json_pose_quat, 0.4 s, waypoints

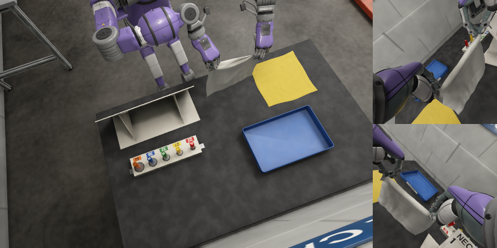R 497 55 287, 3 1 -100, 99 14 3, 0, tips 18 45 122, 24 58 126, 6 51 123, -10 43 56. L 530 261 249, 2 -1 -100, -90 44 -3, 0, tips 16 -43 122, 24 -58 125, 6 -56 125, -10 -43 56. Base. Camera 1002 -241 1092, -38 10 -92, 47 88 -10
{"right": {"position": [0.497, 0.055, 0.287], "rotation": [0.011, 0.655, 0.756, 0.013], "gripper": 0.000, "thumb": [0.018, 0.045, 0.122], "index": [0.024, 0.058, 0.126], "middle": [0.006, 0.051, 0.123], "ring": [-0.010, 0.043, 0.056]}, "left": {"position": [0.530, 0.261, 0.249], "rotation": [0.007, -0.528, 0.849, -0.011], "gripper": 0.000, "thumb": [0.016, -0.043, 0.122], "index": [0.024, -0.058, 0.125], "middle": [0.006, -0.056, 0.125], "ring": [-0.010, -0.043, 0.056]}, "base": [0.000, 0.000, 0.000]}

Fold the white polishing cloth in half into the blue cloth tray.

{"right": {"position": [0.501, 0.056, 0.285], "rotation": [0.008, 0.655, 0.756, 0.010], "thumb": [0.017, 0.054, 0.119], "index": [0.022, 0.048, 0.122], "middle": [0.006, 0.048, 0.121]}, "left": {"position": [0.534, 0.262, 0.247], "rotation": [0.004, -0.528, 0.849, -0.011], "thumb": [0.016, -0.052, 0.119], "index": [0.023, -0.051, 0.123], "middle": [0.006, -0.051, 0.122]}, "base": [0.078, 0.023, -0.002]}
